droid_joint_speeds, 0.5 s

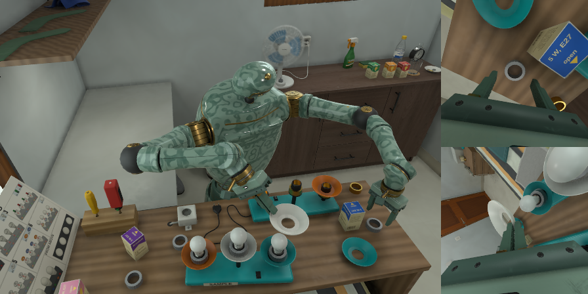R joints 141 60 -105 121 -111 66 -72, 567 -192 256, 63 35 -70, -60 -35 -72, 4. L joints 114 30 -104 64 -110 102 -89, 654 235 75, -1 -2 -100, -100 -1 1, 71. Torso joints 190. Base. Camera 1027 -581 949, -71 35 -61, 47 88 -3

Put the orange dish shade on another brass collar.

[-0.21, -0.19, 0.30, 0.10, 0.66, -0.22, -0.74, 0.97, 0.00, 0.00, 0.00, 0.00, 0.00, 0.00, 0.00, 0.36, 0.000, 0.000, 0.000, 0.000]
